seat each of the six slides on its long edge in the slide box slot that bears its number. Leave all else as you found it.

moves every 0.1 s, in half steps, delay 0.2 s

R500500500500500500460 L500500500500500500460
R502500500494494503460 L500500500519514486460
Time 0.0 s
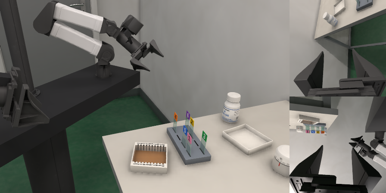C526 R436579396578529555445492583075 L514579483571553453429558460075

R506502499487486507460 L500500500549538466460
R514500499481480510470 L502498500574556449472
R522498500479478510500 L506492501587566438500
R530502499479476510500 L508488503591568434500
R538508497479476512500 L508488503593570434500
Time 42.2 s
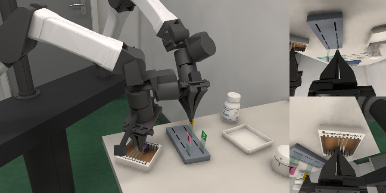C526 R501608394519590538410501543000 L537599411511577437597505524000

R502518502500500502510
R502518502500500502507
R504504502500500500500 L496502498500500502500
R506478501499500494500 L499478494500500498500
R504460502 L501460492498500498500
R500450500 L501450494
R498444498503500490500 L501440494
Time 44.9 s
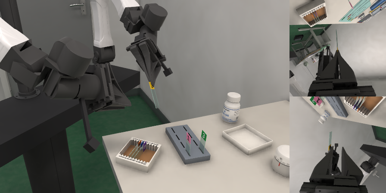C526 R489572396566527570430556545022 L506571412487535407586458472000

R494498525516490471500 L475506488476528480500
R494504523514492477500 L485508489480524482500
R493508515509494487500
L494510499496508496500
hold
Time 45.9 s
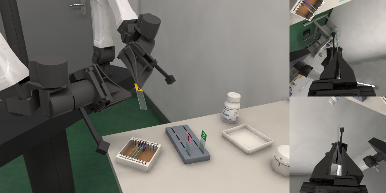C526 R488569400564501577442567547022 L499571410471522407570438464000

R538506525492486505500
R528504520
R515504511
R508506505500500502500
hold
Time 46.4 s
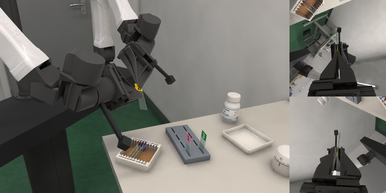C526 R496570404553511584432566533016 L499571410471522407570438464000

R506506503500500500484
hold
hold
hold
hold
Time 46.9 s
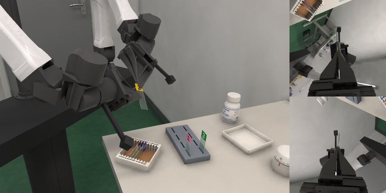C526 R496571405552511584432565533000 L499571410471522407570438464000

hold
L498510504500502500522
hold
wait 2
R506496497496504504500 L508502505506494503500
R505486492489508513500 L523488512515486511500
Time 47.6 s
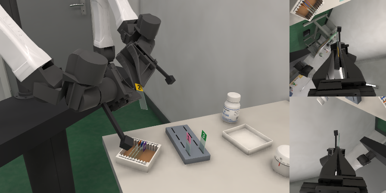C526 R496571405552511584432565533000 L499571410471521407569438464022

R503484486482510522500 L538486517524478518500
R499482484478512526500 L550490516528476520500
R497496484478512528500 L559500511530478519500
R497518486479512532500 L567508506532478521500
R497530488479512536500 L574518500532476523500
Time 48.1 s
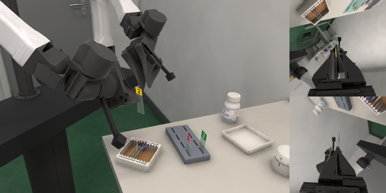C526 R496572402554528579424557532000 L504572412478533408580452464022

R499530488479512536500 L578528495534476525500
R501536488479512536500 L582534493534476525500
R497546488479514540500 L583536489534476525500
R493550491479514540500 L581538487532476523500
R493548491479514540500 L577538485532478523500
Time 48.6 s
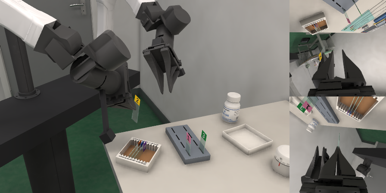C526 R495578399551553568414540532000 L519576412485551415591474468022

R495546492479512538500 L573540486534478523500
R499546492479512538500 L567542486534476523500
R499548494479512538500 L553546487532478523500
R499550494479514538500 L537548487530482521500
R499552494481514536500 L523540488526486518500
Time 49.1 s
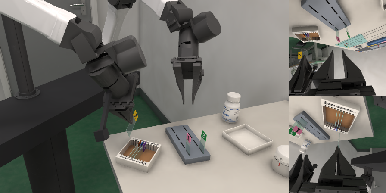C526 R494588397538575554409521536000 L534583408488567427598495480022

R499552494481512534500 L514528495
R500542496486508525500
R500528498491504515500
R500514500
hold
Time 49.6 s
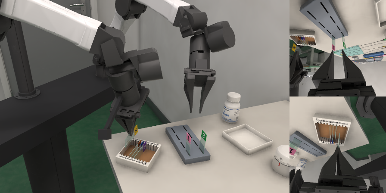C526 R494597396524588541409505542000 L538588406487574434599506487022

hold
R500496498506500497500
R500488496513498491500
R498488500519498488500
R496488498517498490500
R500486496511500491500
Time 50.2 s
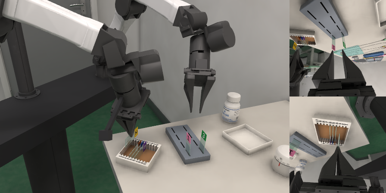C526 R494597395524588542410505542000 L538588406487574434599506487022

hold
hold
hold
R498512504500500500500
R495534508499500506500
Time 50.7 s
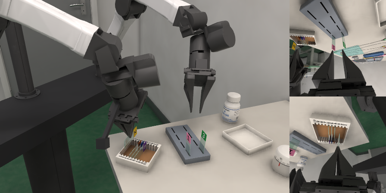C526 R494597395527583549410505542000 L538588406487574434599506487022

R495542508497502506500
R495542508
R493538509
R491534507499500506500
hold
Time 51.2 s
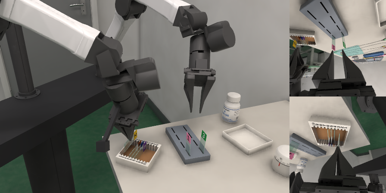C526 R494601396527583548410505543000 L538588406487574434599505487022

hold
hold
R494524501499500506500 L495502484502484500500
R494530501499500508500 L485502467502468498500
R498536500 L473518446504458498500
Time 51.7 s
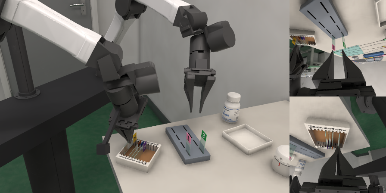C526 R493603397526584548410504543000 L538588406487574434599505487022

R504534502500500504500 L464532437508456499500
R506528501 L468530436506458499500
R506524501500500500500 L477534444502464498500
R506518501 L483550463502476500500
L484566481506488501495
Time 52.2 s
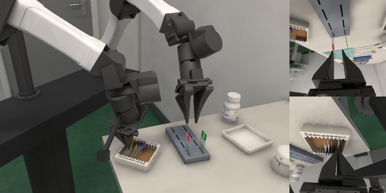C526 R492609397523585548410500543000 L534591396505577436599505514022

L488564495506496503500
L490550499
hold
hold
hold
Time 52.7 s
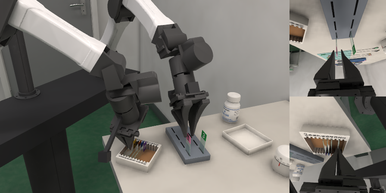C526 R493609397524584548410501543000 L532599391512577437597504524017

L494516499502500502483
hold
hold
hold
hold
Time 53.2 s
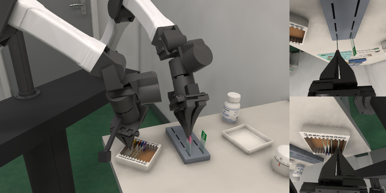C526 R493609397524584548410501543000 L532599391512577437597505524000

hold
R500518500500500502510
R500518500500500502507
R502504502500500500500 L496502498500500500500
R506482501500500496500 L499476494498500498500
R506466501499500494500 L501458494
R502454500 L499446494
R502446498503500488500 L499438492
R508442495508498477500 L501432494
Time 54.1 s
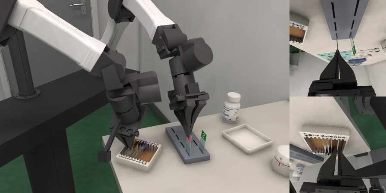C526 R493608397524584548410501543004 L532598391512577438597505525000

R506442497511496469518 L500426498491504493500
R500446496513496467500 L494426505485512489500
R494450495513496467500 L487430511481520484500
R492450497513496467500 L476438520478526480500
R492446497513496465500 L472446527476528478500
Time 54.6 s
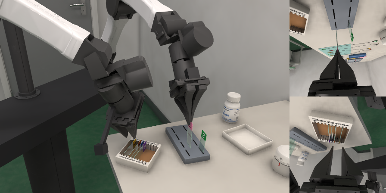C526 R493597396536576554410513542022 L532587391512574434598502521000

R492444499513494463500 L467452533476528478500
R490442497515496463500 L463456537476528476500
R486442497515496465500 L455458540476530476500
R486442497515496465500 L451460540474530476500
R486444499515496467500 L449464541474530476500
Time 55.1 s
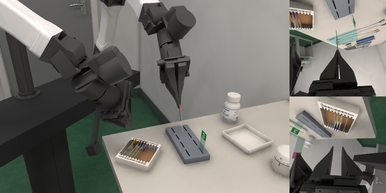C526 R492587396551560561414530542022 L525578397508561421599489501000

R486446501513496467500 L449468541474530474500
R484450501513496465500 L447474539474530474500
R486452503513496465500 L447478537474530476500
R486454503515496465500 L449482535476530476500
R488460505515496467500 L453484532476530476500
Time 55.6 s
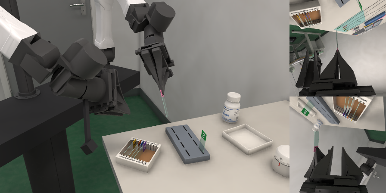C526 R489577395561540568422546543022 L513572405498545411594471483000

R489472507513496469500 L456486528474530476500
R493480509514496471500 L460488522474530476500
R495482510513494469500 L463490515474530476500
R497486516513494469500 L468496507474530476500
R498496524514492471500 L474508500476530478500
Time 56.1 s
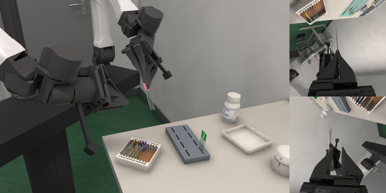C526 R487571397566518572434558546022 L504571410484531406582452470000

R496504522512492479500 L484512495483524483500
R493506517 L492516497
R493506513504496496500
L498512504500502500500
hold
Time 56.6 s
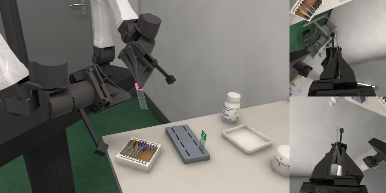C526 R488569400566500575443566549022 L499571409471522407570438464000

R505512506497492506500
R522514502489482513500
R537512511485474515500
R546506526487474511500
R543504528491482507494
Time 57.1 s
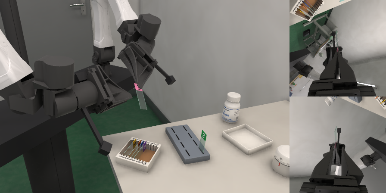C526 R489570401561505579438566543022 L499571409471522407570438464000

R532506523
R521506516498496502500
hold
hold
hold
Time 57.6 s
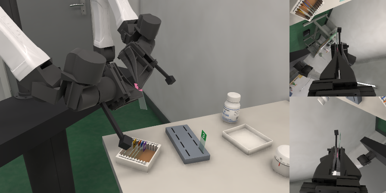C526 R496570404553511584433566534016 L499571409471522407570438464000

R506502501500500502484
hold
hold
R506504501500500500500
hold
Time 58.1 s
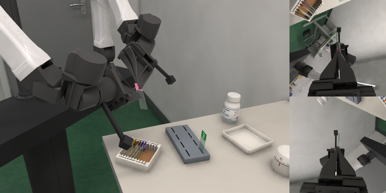C526 R496570405553512584432565534000 L499571409471521407570438464000

hold
L500512504500502502522
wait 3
R506500501498500502500 L502506504502498502500
R506492495493504509500 L513492509509490507500
R503484488485510517500 L527482514517480513500
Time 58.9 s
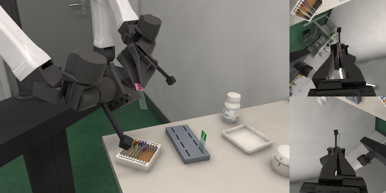C526 R496570405553511584432565534000 L499571409471521407570438464022

R499484484480512524500 L540486517524474518500
R495488486478512528500 L551494514526472520500
R495506488479512532500 L559502511526472522500
R495526488479512536500 L567504508526472522500
R495532488479512536500 L576512501526472524500
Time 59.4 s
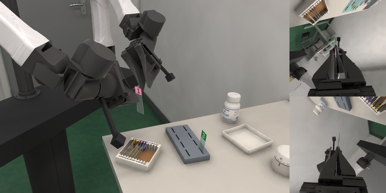C526 R496572402554528579424557532000 L504573412479532407580451465022

R495534488479512536500 L578524501528472526500
R495540490479512538500 L582530499528472526500
R491548493479514540500 L582532497528474524500
R489550493479514540500 L584532493528474524500
R491548493479514538500 L581532489528474524500
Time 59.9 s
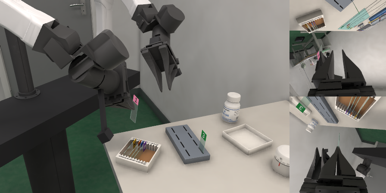C526 R494577400551551569415542532000 L517574413490544411591469474022

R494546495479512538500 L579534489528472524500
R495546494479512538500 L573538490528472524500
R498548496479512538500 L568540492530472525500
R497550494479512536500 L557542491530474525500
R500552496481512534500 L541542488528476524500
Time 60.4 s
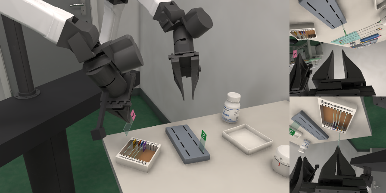C526 R492588398538575554409520537000 L535581410497561421599490489022

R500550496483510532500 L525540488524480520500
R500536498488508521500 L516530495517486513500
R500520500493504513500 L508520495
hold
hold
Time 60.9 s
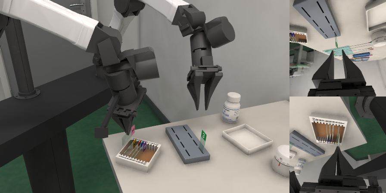C526 R492597397524588541409505542000 L543587408499574433600506504022

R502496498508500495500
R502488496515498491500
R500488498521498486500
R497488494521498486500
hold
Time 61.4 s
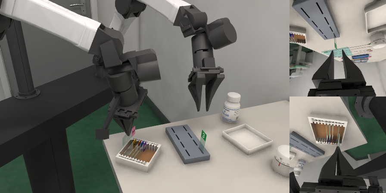C526 R493597397524587543409504542000 L544588408499575434600506505022

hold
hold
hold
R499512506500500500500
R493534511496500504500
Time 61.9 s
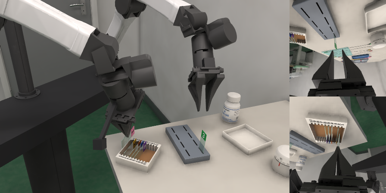C526 R492598396527582551409504542000 L544588407499575434600506505022

R493542509497502506500
R495540508497502506500
R493538507
R490532505
R492526503
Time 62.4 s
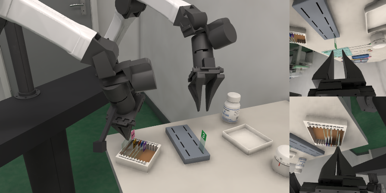C526 R492601397527583549410504543000 L544588407499575434600506505022

R494518503
hold
hold
R494522501499500506500 L498508476502490500500
R494528501499500508500 L496508454502482498500
R498534500 L494514434502476496500
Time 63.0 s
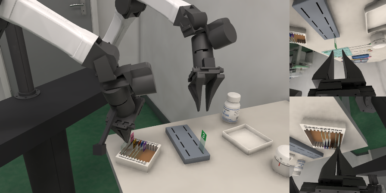C526 R491603398526583549410503543000 L544588407499575434600506505022

R504532502500500504500 L494522426502476496500
R506528501 L494530436502480498500
R508524501 L496536450502484498500
R506518501500500500500 L493548470502490500500
L491556485502496502495
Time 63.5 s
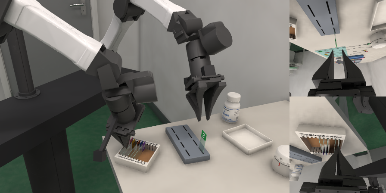C526 R490608397523584549410500543000 L542590397510576435598504520022

L491554493
L490546499504500504500
L492536499
hold
hold
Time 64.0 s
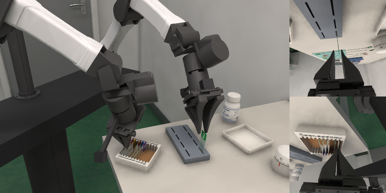C526 R491609398524584549410500543000 L542597393512576436597504523017

L496520498502498502483
hold
hold
hold
L492520501
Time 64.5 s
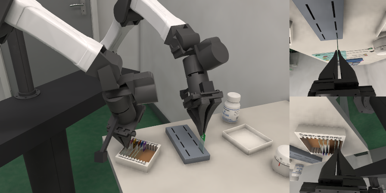C526 R491609398524584549410500543000 L541598393512576436597505524003

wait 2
R502516500498500502510
R502516500498500502507
R504504500500500500500 L494504499502500500500
R506482499500500496500 L498476496500500498500
R504466502499500494500 L499456494498500498500
R500454500 L499444494
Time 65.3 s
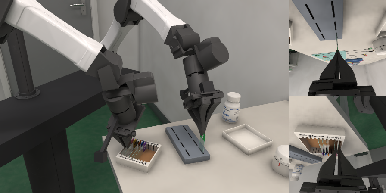C526 R491609397524584549410500543004 L542598393512576436597504524000

R500446498503500488500 L499436492
R504444496508498479500 L499430492
R504446498512496471518 L498426498491504493500
R501450494513496467500 L497428506485510487500
R497452494513496465500 L485430513481520484500
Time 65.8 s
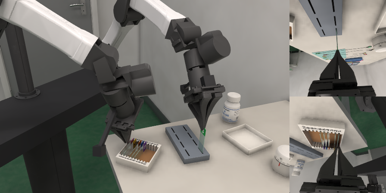C526 R491602397528582550410504543004 L541593393512577437597505524000

R494450495513496465500 L471438519478526480500
R494446497513496465500 L462446523476528478500
R494442497513496463500 L452452530476528478500
R492440497513496463500 L442456531476530478500
R490442497513496465500 L434458530476532476500
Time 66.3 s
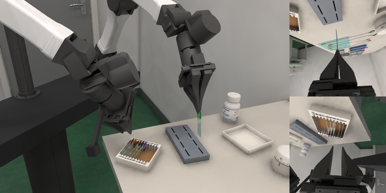C526 R491593396544568558412521542022 L537581395511567427599496511000

R490444499513496467500 L430460530474532476500
R490446499515496467500 L426464530474532476500
R488446499515496465500 L423468533474532476500
R488448499513496465500 L421472533474532476500
R490450501513496465500 L422478531474532476500
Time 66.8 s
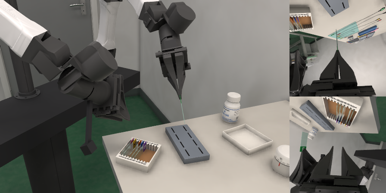C526 R489582396557550565418538542022 L524574402503553415598480491000

R490452503513496465500 L424482531474532476500
R490462505513496467500 L428486526476532476500
R493478507514496471500 L434486522476532476500
R495486506514496471500 L439488517474530476500
R497484508514496471500 L447490511474530476500
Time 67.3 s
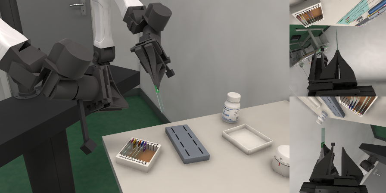C526 R487573396565528571428553545022 L509571408490537408589462475000

R497488514514494471500 L456500506474530476500
R498496522514492471500 L472510498476530478500
R498502522512492477500 L484514497483524483500
R495506516
R495504512504496496500
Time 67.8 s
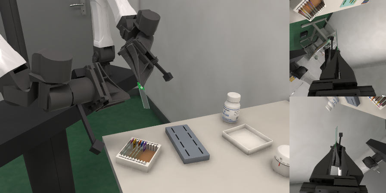C526 R488569399566506575440564548022 L499570410475524406574442466000

L500512504
hold
R503506506496492504500
R518496504489482507500
R533494511483474512500
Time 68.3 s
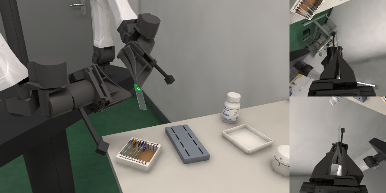C526 R488568400566499575444567549022 L498571410471521407570438464000

R544502526485472511500
R542508526491480509494
R534514523495490506500
R521512514498498504500
hold
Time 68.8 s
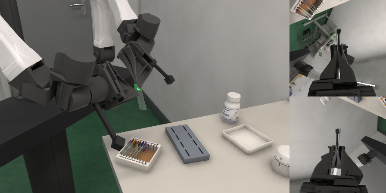C526 R494569403554510584433566535016 L498571410471521407570438464000

R508504503
hold
R506502503500500500484
hold
R506502501
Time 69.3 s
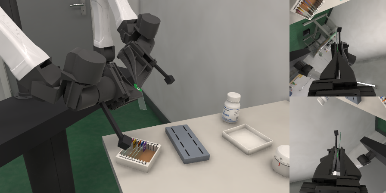C526 R496570404553512584432565534016 L498571410471521407570438464000

hold
hold
hold
L500510502500502502522
hold
hold
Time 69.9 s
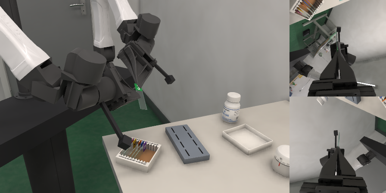C526 R496570405553512584432565533000 L499571410471521407570438464002

L500508502500500500500
R506496497496502504500 L501504508
R505486492489506513500 L502496520502498502500
R503484486482512522500 L503488532504496504500
R501484484478514526500 L506482542504494504500
R499498484478512528500 L510472545504492504500
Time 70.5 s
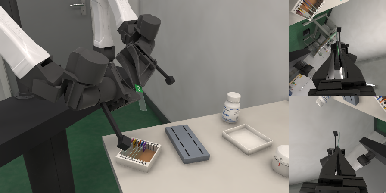C526 R496571404553516583430563533000 L499571410471521407570439464022

R499518486479512534500 L516462545504490504500
R499530486479512536500 L516458545505490506500
R503532488479512536500 L516460541505490506500
R503540488479512538500 L515462535505490506500
R501546488479514540500 L515466529505488506500
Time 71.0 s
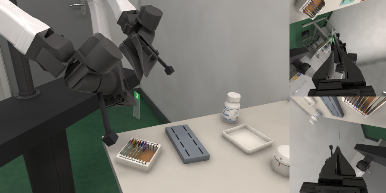C526 R495574400554541574419548532000 L501566419476524406575443466022

R497548490479514540500 L514470525507486507500
R499548490479514538500 L510474519509486507500
R499548492479512538500 L507480513506488505500
R501548492479512538500 L507484509504492504500
R501548494479512538500
